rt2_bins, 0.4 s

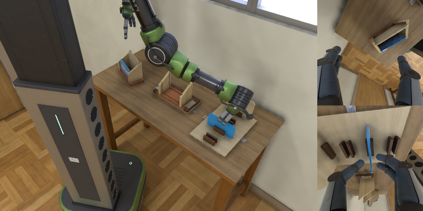R 81 -658 115, 16 26 -95, -85 52 0, 28, tips 0 -22 145, 12 22 146, -12 22 146. L 562 -79 254, 0 0 -100, -100 0 0, 126, tips 0 75 145, 12 -74 147, -12 -74 147. Base. Camera -771 -526 968, 71 15 -69, 19 -98 -1

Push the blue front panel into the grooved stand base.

0 132 134 103 130 131 128 219 128 132 129 128 125 128 128 125 128 128 128 128 128 128 128 0 128 128 128 128 128 128 128 128 128 128 128 128
